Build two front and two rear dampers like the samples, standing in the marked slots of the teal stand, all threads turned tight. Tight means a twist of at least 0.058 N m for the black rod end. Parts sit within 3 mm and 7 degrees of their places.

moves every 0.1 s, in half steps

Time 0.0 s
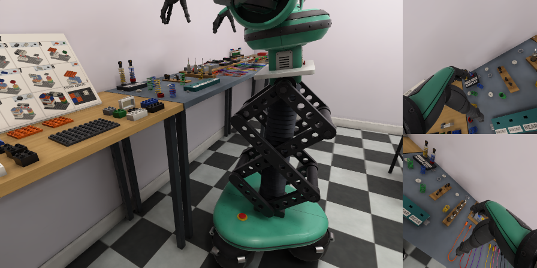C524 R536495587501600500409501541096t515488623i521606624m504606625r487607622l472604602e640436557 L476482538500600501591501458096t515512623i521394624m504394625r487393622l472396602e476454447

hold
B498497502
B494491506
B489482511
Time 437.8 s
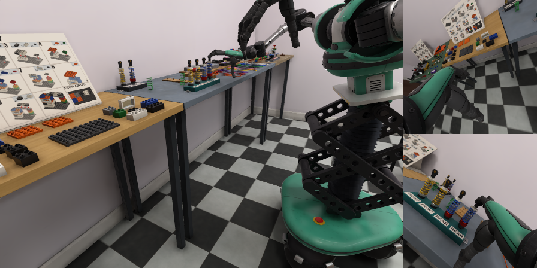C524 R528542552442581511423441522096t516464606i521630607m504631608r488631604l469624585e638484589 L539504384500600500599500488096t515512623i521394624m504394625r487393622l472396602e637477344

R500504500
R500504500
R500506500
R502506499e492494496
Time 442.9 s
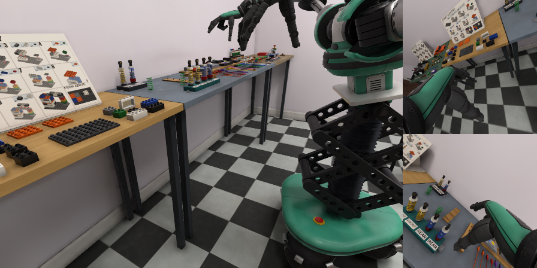C524 R529501559466594506410466526096t521492624i524608623m506611625r490540573l478539566e647459581 L539504384500600500599500488096t515512623i521394624m504394625r487393622l472396602e637476344

Rt494496499r500500494l502500494
R502492499502494499500t495506501i500495501m500493500r500501495l501500497
R503480498499480496500t498513501i500491501m500488500
R510472493500470493500i500489500m500488500
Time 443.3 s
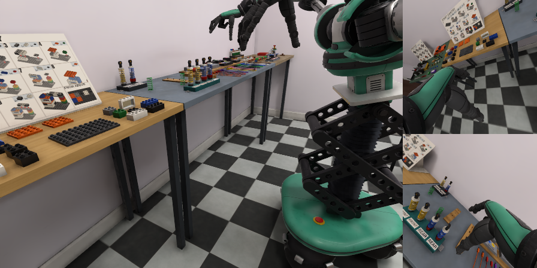C524 R529499559467594504408467520092t515493624i524599626m506601625r490540566l479539560e648460582 L539504384500600500599500488096t515512623i521394624m504394625r487393622l472396602e637476344

R516472488500464493500t500510500i500493499m500488500
R521480481500464493500i500492499m500488500
R523488477501464492500i500489500m500488500
R523496475501462492500t500502498i500488500m500488500
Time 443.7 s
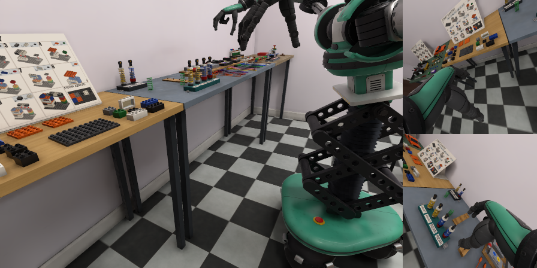C524 R533495555473596497404472496067t515504625i524587626m506585625r490540566l479539560e650463584 L539504384500600500599500488096t515512623i521394624m504394625r487393622l472396602e637476344

R525500473501462492500t500508500i500489500m500488500
R523504475502462493500t500512500i500488500m500488500
R525508476504462492500t500511500i500488500m500489500
R525512476504462492500t500510500i500494500m500495500
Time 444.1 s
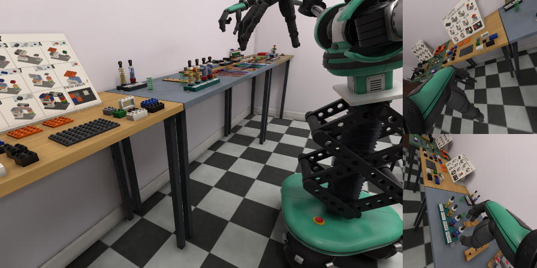C524 R538496550480598492407478469041t515515625i524571626m506570626r490540566l479539560e650467585 L539504384500600500599500488096t515512623i521394624m504394625r487393622l472396602e637476344

R523512475504464492500t500510500i500495500m500497500
R523514475504464492500t500500499i500498500
R523516475504464492500t500507499i500494499m500495499r500500499l500500499
R522518476505462494500t500502500i500499500m500499500r500501500
